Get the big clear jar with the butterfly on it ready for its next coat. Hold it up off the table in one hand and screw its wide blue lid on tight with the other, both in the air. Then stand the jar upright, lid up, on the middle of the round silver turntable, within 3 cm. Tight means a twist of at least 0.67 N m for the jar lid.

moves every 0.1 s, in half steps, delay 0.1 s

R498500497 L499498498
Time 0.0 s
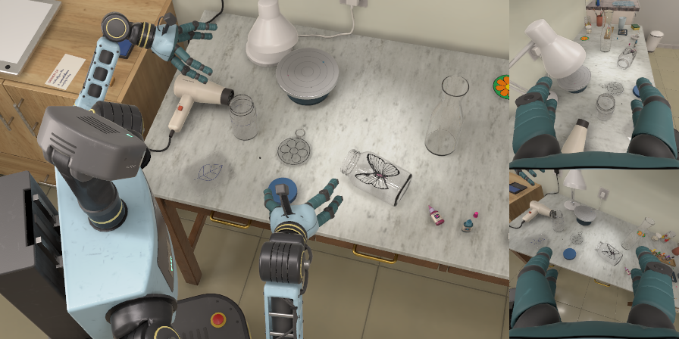C559 R496785407516552584597474498112t519434631i519566631m481566631r481434631e478818317 L442804519590544497495503400112t519566631i519434631m481434631r481566631e365821463

L507504488501502502500
L518512473505504504500
R499498498 L538524453508506509500
L559534434512508514500
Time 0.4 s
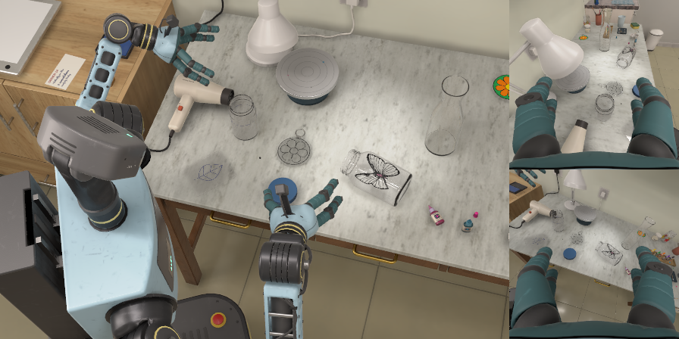C559 R496785407516552584597474498112t519434631i519566631m481566631r481434631e478818317 L444806517589545496494504400112t519566631i519434631m481434631r481566631e365822463

L577540422514510517500
L589542414515512519500
L598542413518514519500
L604542414518516519500
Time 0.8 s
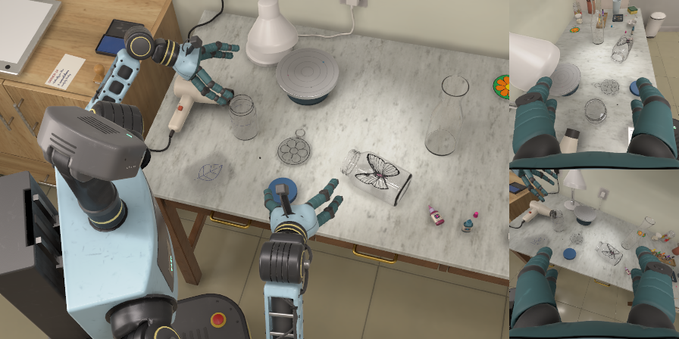C559 R496784407516552584597474498112t519434631i519566631m481566631r481434631e479818318 L456812506584554496488511401112t519566631i519434631m481434631r481566631e365822460

L609540418518516519500
L612538420515518519500
L615538423515518519500
L616536425515518519500
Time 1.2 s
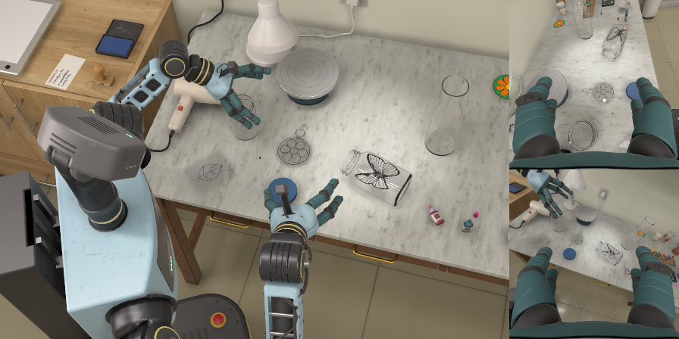C559 R496784407516552584597474498112t519434631i519566631m481566631r481434631e479818318 L473819493577563494478517404112t519566631i519434631m481434631r481566631e368822468

L616538429515518519500
L617536431515518519500
L618538435515518519500
L620538439515518519500
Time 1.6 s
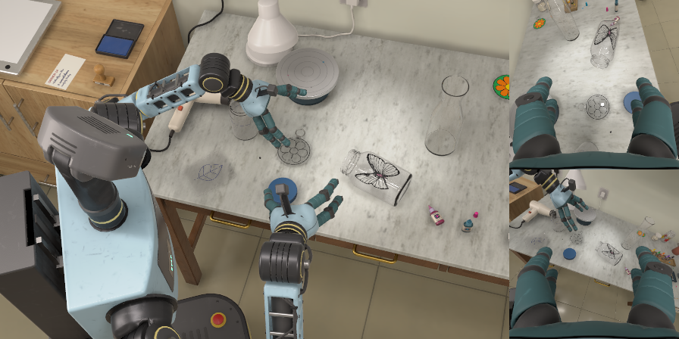C559 R496784407516552584597474498112t519434631i519566631m481566631r481434631e479818318 L491825482570571491467522408112t519566631i519434631m481434631r481566631e381819483

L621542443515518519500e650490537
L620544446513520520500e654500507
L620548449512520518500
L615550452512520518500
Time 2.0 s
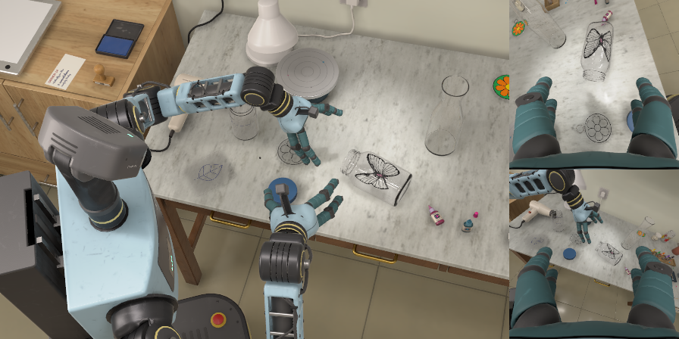C559 R496784407516552584597474498112t519434631i519566631m481566631r481434631e479818318 L512834472559580490454524415112t519566631i519434631m481434631r481566631e410818490

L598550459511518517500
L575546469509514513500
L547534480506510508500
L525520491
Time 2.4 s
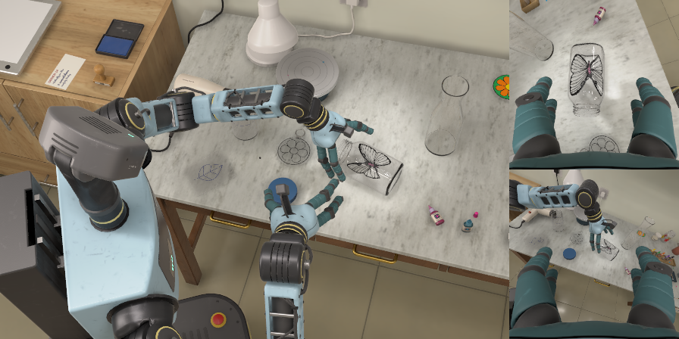C559 R496784407516552584597474498112t519434631i519566631m481566631r481434631e479818318 L525841467552585490445524420112t519566631i519434631m481434631r481566631e423818486

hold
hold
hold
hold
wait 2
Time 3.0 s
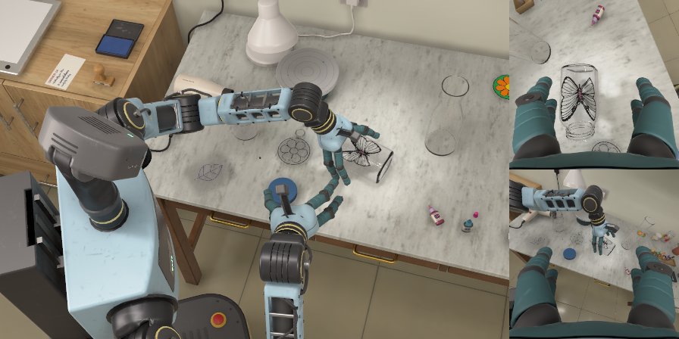C559 R496784407516552584597474498112t519434631i519566631m481566631r481434631e479818317 L527843467551585489444524421112t519566631i519434631m481434631r481566631e427818485

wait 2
L487494513
L475490534
L456488563502498499500
L445490583
L451498581
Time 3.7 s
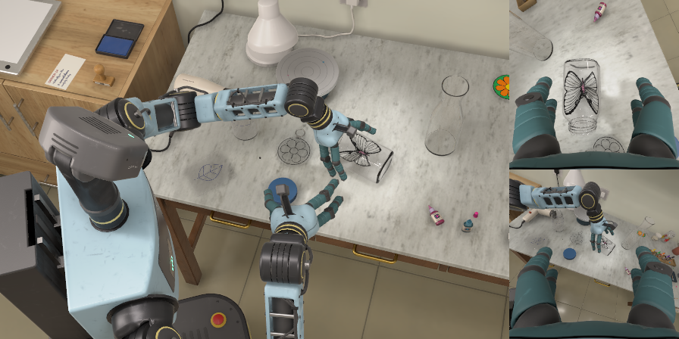C559 R496784407516552584597474498112t519434631i519566631m481566631r481434631e479818317 L524842471551585490444524421112t519566631i519434631m481434631r481566631e423817487

L466508564500498500500
L482510538
hold
hold
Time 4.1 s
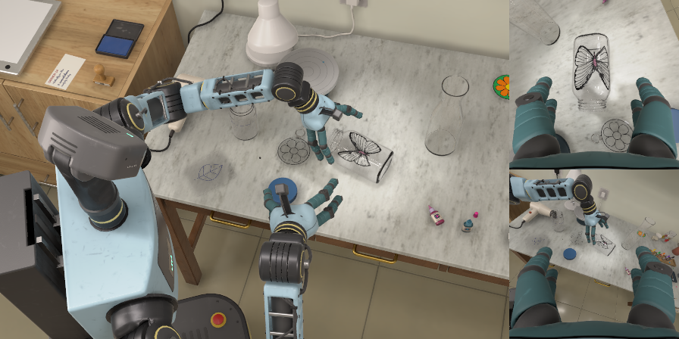C559 R496784407516552584597474498112t519434631i519566631m481566631r481434631e479818317 L518842482552585490445524420112t519566631i519434631m481434631r481566631e416815491

hold
hold
L503510498t500495500i500505500m500505500r500495500
L512524497
L526546495t500495500i500505500m500505500r500495500
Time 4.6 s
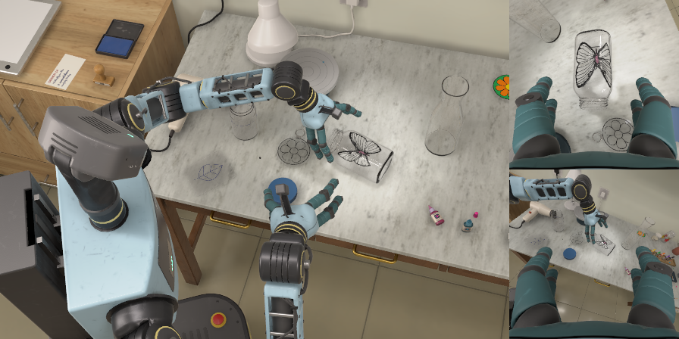C559 R496784407516552584597474498112t519434631i519566631m481566631r481434631e479818317 L518843483552585490445524420112t519565631i519435631m481435631r481565631e415815492

L537564494t500495500i500505500m500505500r500495500
L543576493t500495500i500505500m500505500r500495500
L544576494t500496500i500504500m500504500r500496500
L537564494t500496500i500504500m500504500r500496500
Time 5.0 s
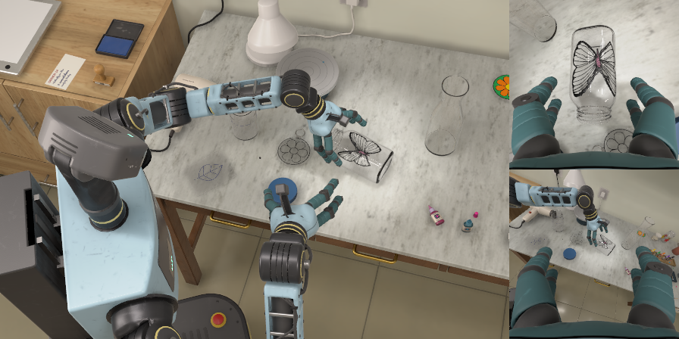C559 R496784407516552584597474498112t519434631i519566631m481566631r481434631e479818318 L523852482552585490445524420099t519557631i519442631m481442631r481558631e419818488

L527548494t500496500i500504500m500504500r500496500
L518532495t500496500i500504500m500504500r500496500
L512520497t500496500i500504500m500504500r500496500
Lt500496500i500504500m500504500r500496500
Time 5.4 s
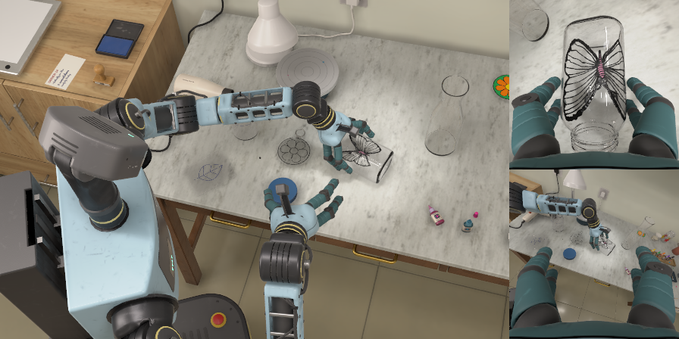C559 R496784407516552584597474498112t519434631i519566631m481566631r481434631e479818318 L528861482552585490445524420090t519552631i519447631m481447631r481554631e423819485

Lt500496500i500504500m500504500r500496500
Lt500496500i500504500m500499500r500501500
Lt500500499i500501500m500501500r500499500
Lt500487500i500521500m500522500r500478500
Lt500472497i500542494m500544494r500456494
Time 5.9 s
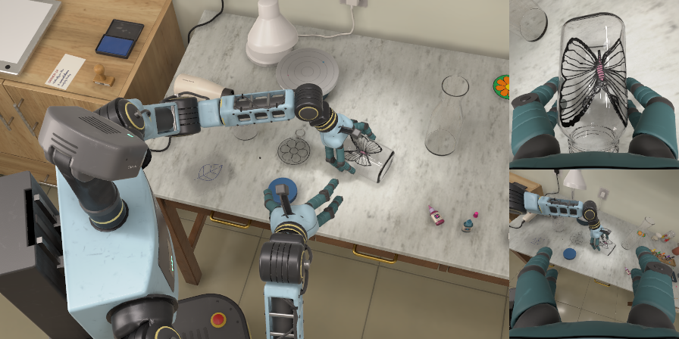C559 R496784407516552584597474498112t519434631i519566631m481566631r481434631e479818317 L529862481552585490445524420083t519549631i519449631m481449631r481552631e424820484

Lt500462493i500557485m500556485r500443485
R499502498 L497498499m500553486r500443485
R507512500504496502500 L497482499m500551487
R517526503509488506500 L496462498
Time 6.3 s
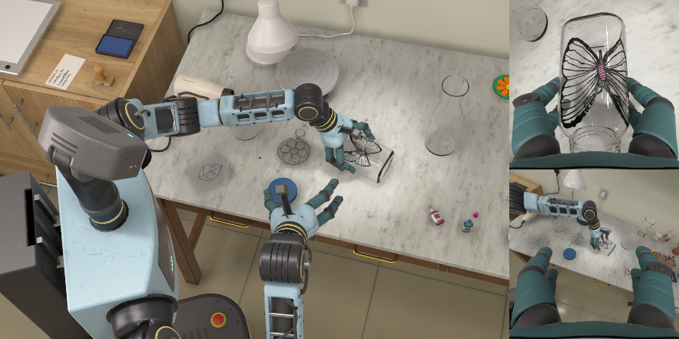C559 R496785407516552584597474498112t519434631i519566631m481566631r481434631e478818317 L529862482552585490445524420078t519547631i519452631m481455631r481550631e424820484

R530546509516478513500 L492428491501504502500
R542566513522470519500 L483398482500508500500
R552582516527466523500 L470380470500518500500
R558592519530462523500 L457376457497524499500
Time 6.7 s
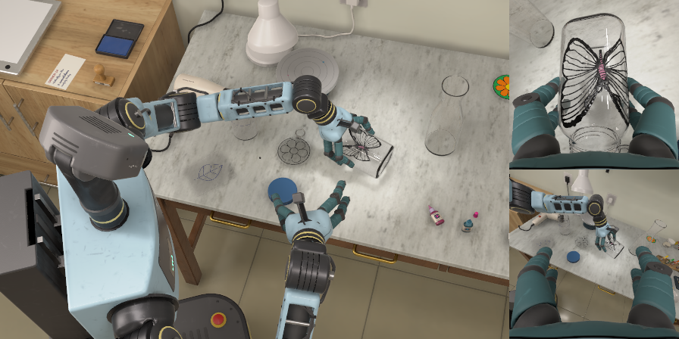C559 R501792409502546589598481508112t519434631i519566631m481566631r481434631e474822316 L528852480551585489443524421078t519547631i519452631m481455631r481550631e424818486

R559596520531462525500 L442384442496530498500
R560598525531460525500 L429398430496532498500
R558598529531460525500 L418416420496532498500e462486526
R553598536531460525500 L409432411496532498500
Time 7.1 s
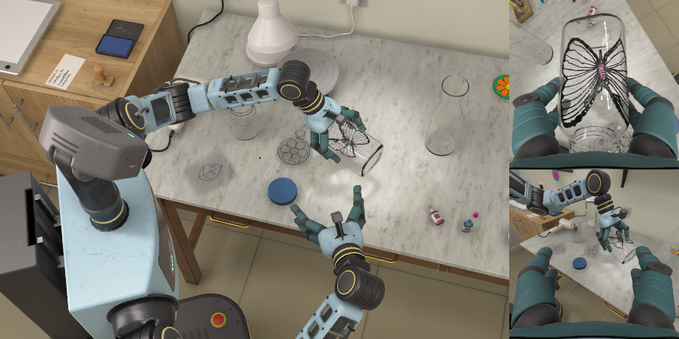C559 R510807413476530592596492527112t519434631i519566631m481566631r481434631e469825319 L519835472550585481433524430078t519547631i519452631m481455631r481550631e421815490

R545594542530460523500 L405446409496532498500
R532586548527464523500 L405460409495532496500
R515562548522470519500 L419470422495526496500
R499540542516478513500 L436480437496520498500
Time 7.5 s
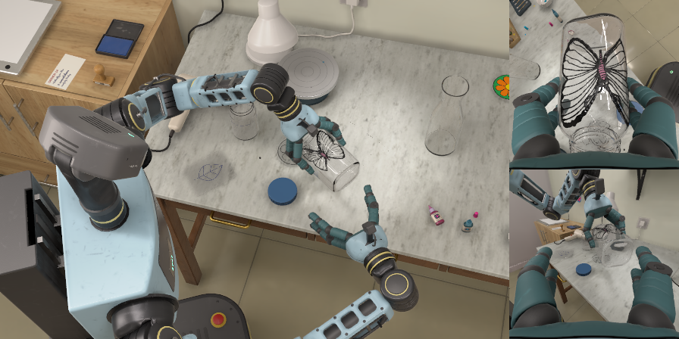C559 R517821420454510588588498547112t519434631i519566631m481566631r481434631e475822332 L505827458547583472422524442078t519547631i519452631m481455631r481550631e414814493

R493520529509486506500 L459488460497514499500
L477494477
hold
R499500498
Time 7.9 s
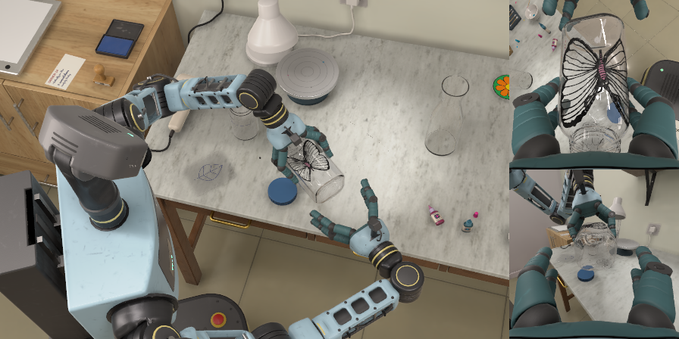C559 R516824424446502584584499554112t519434631i519566631m481566631r481434631e479817341 L499825452546583467419524447078t519547631i519452631m481455631r481550631e410814494

hold
hold
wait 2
R497498495 L498496497
hold
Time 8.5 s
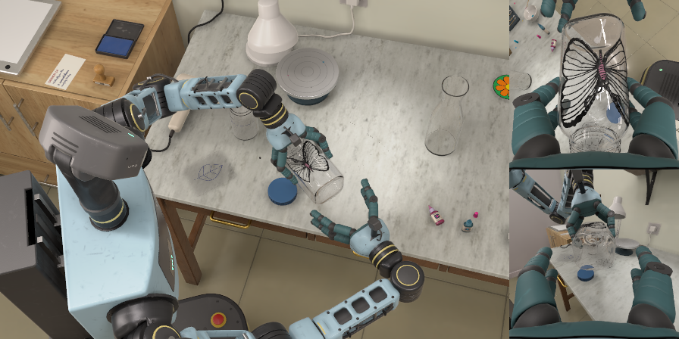C559 R516824425446503584584499554112t519434631i519566631m481566631r481434631e479816341 L499825452545583467418524448078t519547631i519452631m481455631r481550631e410814494

hold
hold
R498498497
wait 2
R492500506t500505500i500495500m500495500r500505500
R485500517503500501500
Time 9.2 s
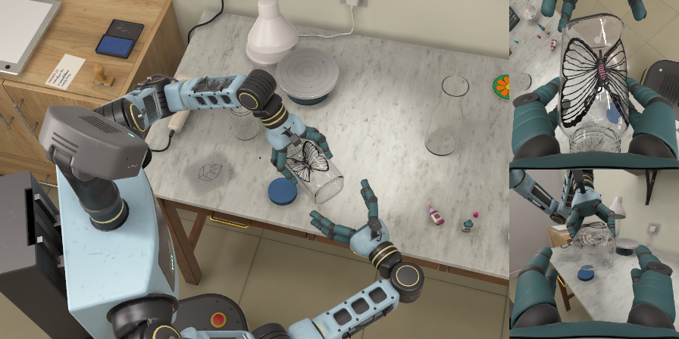C559 R516824424446503584584499554112t519434631i519566631m481566631r481434631e479817340 L499825451545583467418524448078t519547631i519452631m481455631r481550631e410814494

R475502534506498498500t500505500
R466504547509498499500t500504500i500496500m500496500r500504500
R461504553t500504500i500496500m500496500r500504500
R462502552t500504500i500496500m500496500r500504500
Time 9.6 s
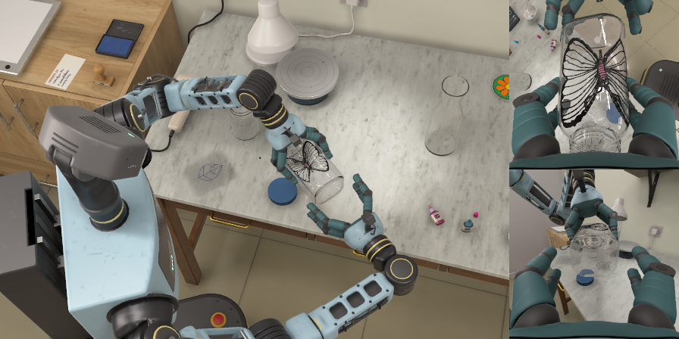C559 R512825431445500584584497555101t519442631i519559631m481559631r481441631e477817344 L499825451545583467418524448078t519547631i519452631m481455631r481550631e410814494

R468500543t500504500i500496500m500496500r500504500
R475498531t500504500i500496500m500496500r500504500
R483498521t500504500i500496500m500496500r500504500
R487498513t500504500i500496500m500496500r500504500
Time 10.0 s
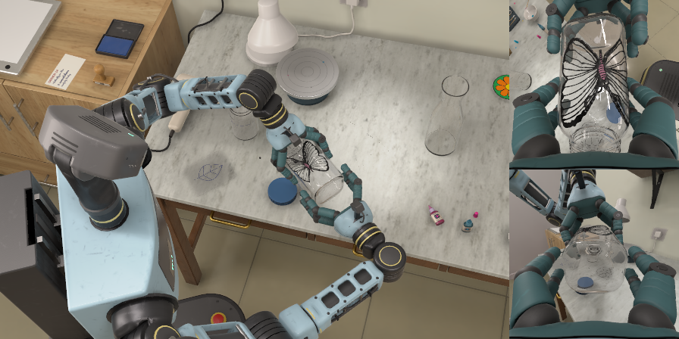C559 R508825437445500584584497554092t519446631i519555632m481555632r481445632e475818347 L499825452545583467418524448078t519547631i519452631m481455631r481550631e410814494

Rt500504500i500496500m500496500r500504500
Rt500504500i500496500m500496500r500504500
Rt500504500i500496500m500496500r500504500
Rt500504500i500496500m500496500r500504500
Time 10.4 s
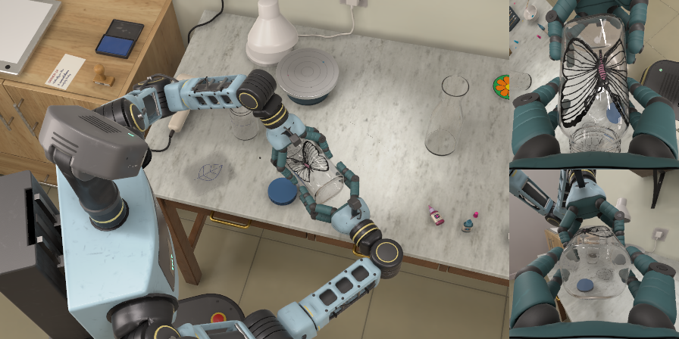C559 R507825438445500584584497554082t519452631i519550631m481550631r481450631e475818348 L499825451545583467418524448078t519547631i519452631m481455631r481550631e410814494

Rt500504500i500496500m500496500r500504500
Rt500504500i500496500m500496500r500504500
Rt500499500i500501500m500501500r500504500
Rt500501500i500499500m500499500r500501500
Rt500514499i500478499m500478499r500521499
Rt500529496i500457492m500457492r500542492
Rt500537491i500445482m500444482r500555482 L498498497t500471497i500542492m500539493r500455493
Rm500445483 Lt500490500i500515500m500514500r500484500
Rr500553482 L496496498t500501500i500499500m500499500r500501500
Lt500503500i500497500m500497500r500503500
R499498496i500445482 L494494502t500505500i500495500m500496500r500504500
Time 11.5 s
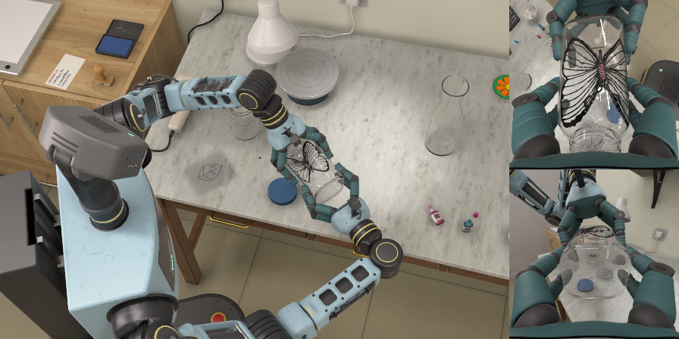C559 R507825438445500584584497555072t519457631i519546631m481546631r481456632e475818348 L499825451545583467418524447082t519549631i519450631m481452631r481552631e410814494

R506498487 L486492514t500510500i500490500m500489500r500509500
R512496475 L474492529t500508500i500493500m500489500
R523490456 L458492552t500504500i500496500m500493500r500503500
R532486440503500501500 L443492569504500502500m500499500r500498500
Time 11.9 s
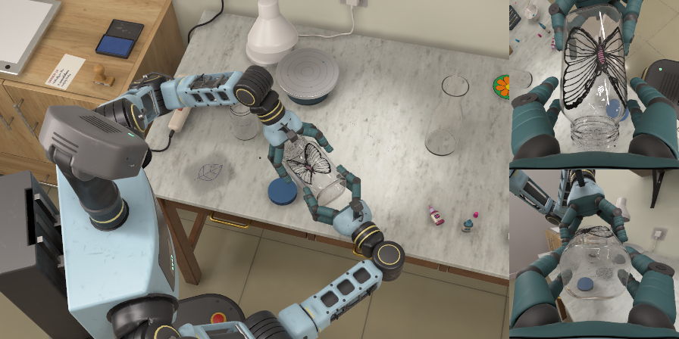C559 R508825436446500584584497554072t519457631i519546631m481546631r481456631e475818347 L497824454546583467418524447099t519558631i519442631m481442631r481561631e408813495

R534480432509504503500 L432494582511500512500
R530474434519510507500 L426502581518500524500r500498500
R521470442528516513500 L430524557526500535500
R514466452536520517500 L439550524529500540500
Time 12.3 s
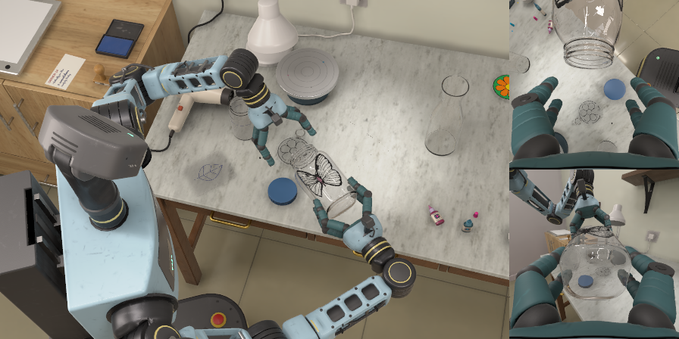C559 R514822427448495585585496552072t519457631i519546631m481546631r481456631e476819343 L487824467540587471417521449099t519558631i519442631m481442631r481558631e397809498

R507464459539522519500 L461576485532500544500e542484515
R503460464539522519500 L485590460532500544500e577512496
R498460472539522519500 L503596447531500542500
R496460476536520517500 L510592447528500539500e601538468
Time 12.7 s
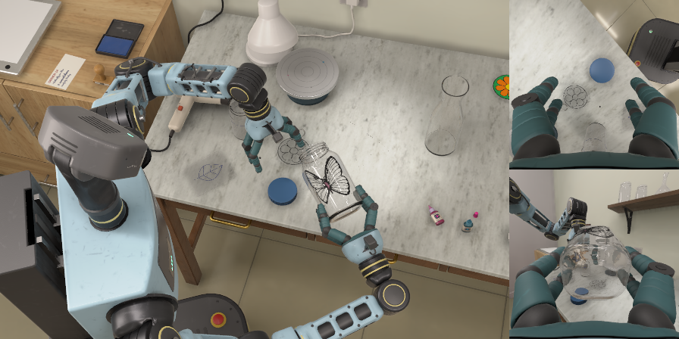C559 R515817421460473588591495541072t519457631i519546631m481546631r481456631e469825340 L481836466519597486413510451099t519558631i519442631m481443631r481557631e401805501

R493466483532518515500 L508580458524500532500e583524473
R492472488524514510500 L505562472518500524500e560514482
R494480492516510506500 L500538486512500514500
R495488496509504503500 L500520493
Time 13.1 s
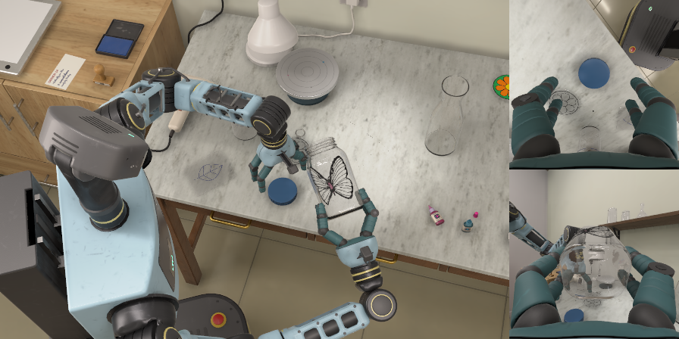C559 R515811418471457586595497531072t519457631i519546631m481546631r481456631e461829340 L482849460502600498413501451099t519558631i519442631m481443631r481557631e414810496

hold
hold
hold
hold
L499510498t500494500i500505500m500505500r500495500
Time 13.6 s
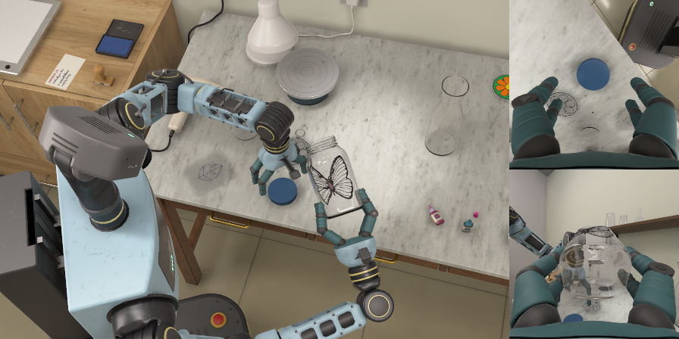C559 R515811418472455585595497530072t519457631i519546631m481546631r481456631e460830341 L482850460500600500413500452099t519558631i519442631m481443631r481557631e416810496

L499526498
L501552497t500494500m500505500r500495500
L502572496t500494500i500505500m500505500r500495500
L499578496t500494500i500505500m500506500r500495500
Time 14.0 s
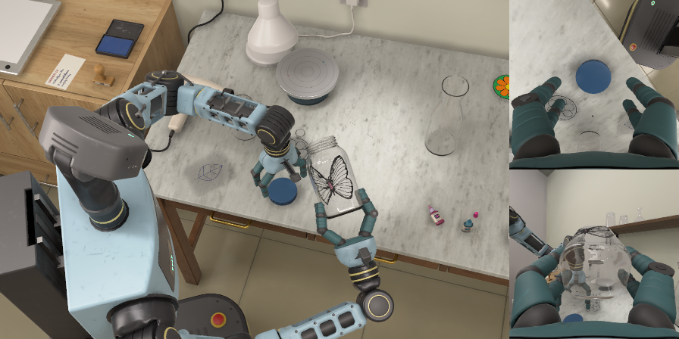C559 R515811418472455585595497530072t519457631i519546631m481546631r481456631e460830341 L482855460500600500413500451088t519551631i519447631m481447631r481553631e416811495

L499570496t500494500i500505500m500506500r500495500
L499554498t500494500i500505500m500506500r500495500
L499540498t500494500i500505500m500506500r500495500
L499526498t500494500i500505500m500506500r500495500
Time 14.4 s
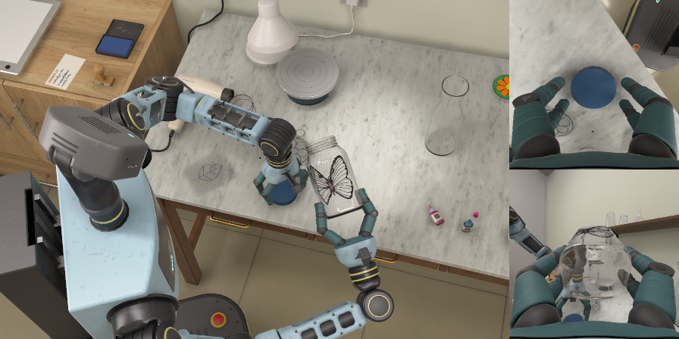C559 R515811418472455585595497530072t519457631i519546631m481546631r481456631e460830341 L483866459500600500413500452075t519544631i519453631m481454631r481547631e414814493

L499516498t500494500i500505500m500505500r500495500
Lt500494500i500505500m500505500r500495500
Lt500495500i500505500m500505500r500495500
Lt500500501i500505500m500501500r500495500
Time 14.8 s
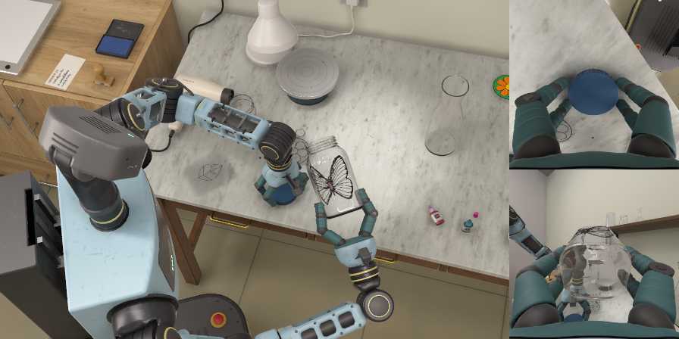C559 R515811418472455585595497530072t519457631i519546631m481546631r481456631e460830341 L483869459500600500413500452062t519537631i519458631m481459631r481541631e414815493

Lt500501500i500505500r500495500
Li500505500r500495500
L499496498t500494499i500509499m500510499r500491499
L499476498t500480496i500529493m500531494r500470493
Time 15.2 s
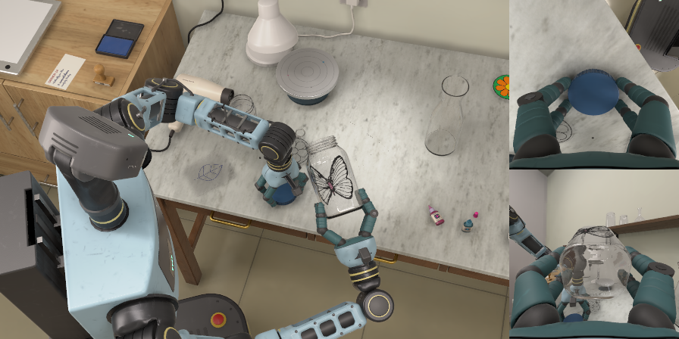C559 R515811418472455585595497530072t519457631i519546631m481546631r481456631e460830341 L483869460500600500413500452060t519537631i519462631m481459631r481538631e414815493

L500450500499498498500t500468490i500546482m500547483r500453482
L502416503491482497500t500466488i500551477m500551478r500449477
L504392507478464496500t499467489
L505378511465444495500m500551478
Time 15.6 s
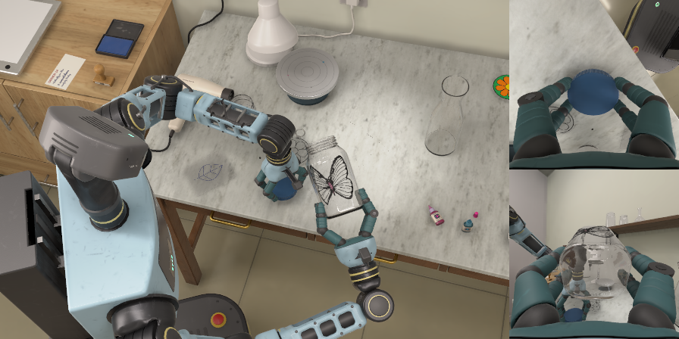C559 R515811418472455585595497530072t519457631i519546631m481546631r481456631e460830341 L483861460501600497415500448054t520534630i519463631m481462631r481536631e414813494

L507374514456432496500
L509374518451426499500
Rt499535492i501445482m501445482r501552482 L512374518447424504500e485474520
Ri501445483m501445483r501552482 L515376519446424510500e491468523
